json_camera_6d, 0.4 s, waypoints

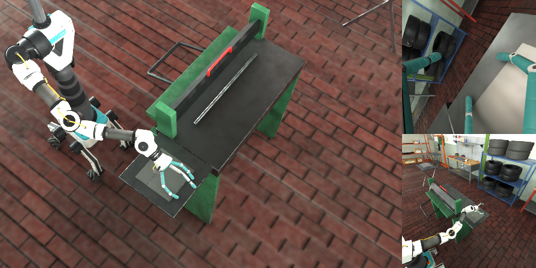R -63 249 1930, 67 71 23, -46 14 88, 126, tips 0 -70 199, 60 34 200, -60 34 200. Base. Camera 2746, 4 -49 -87
{"arm": {"position": [-0.063, 0.249, 1.930], "rotation": [-0.588, 0.693, -0.417, -0.457, 0.140, 0.878], "gripper": 0.126, "thumb": [0.000, -0.070, 0.199], "index": [0.060, 0.034, 0.200], "middle": [-0.060, 0.034, 0.200]}, "base": [0.000, 0.000, 0.000]}

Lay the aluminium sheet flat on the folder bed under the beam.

{"arm": {"position": [-0.089, 0.233, 1.939], "rotation": [-0.588, 0.693, -0.417, -0.459, 0.139, 0.878], "gripper": 0.129, "thumb": [0.000, -0.071, 0.199], "index": [0.060, 0.037, 0.199], "middle": [-0.061, 0.038, 0.200]}, "base": [0.000, 0.000, 0.000]}
